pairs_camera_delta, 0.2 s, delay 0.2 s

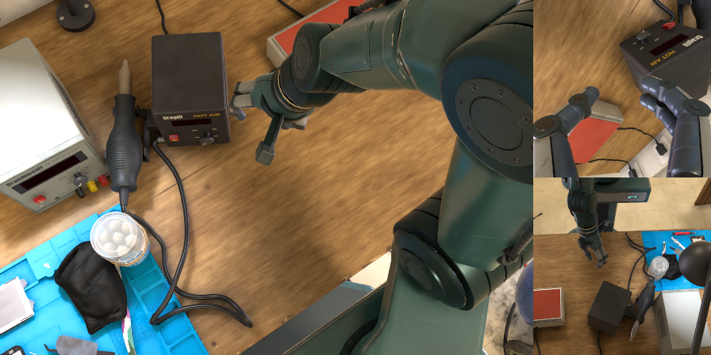R -9 -86 692, -32 12 94, -90 -34 -27, 37, tips 0 -28 122, 10 23 123, -10 23 123. Camera 808, 1 -32 -95

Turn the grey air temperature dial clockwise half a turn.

position x=-27 y=+36 z=+22 rotation rx=+3.2 ry=+1.8 rz=+16.8 grip=-10 thumb thumb_x=+0 thumb_y=+7 thumb_z=-1 index index_x=+0 index_y=-6 index_z=-1 middle middle_x=+0 middle_y=-6 middle_z=-1
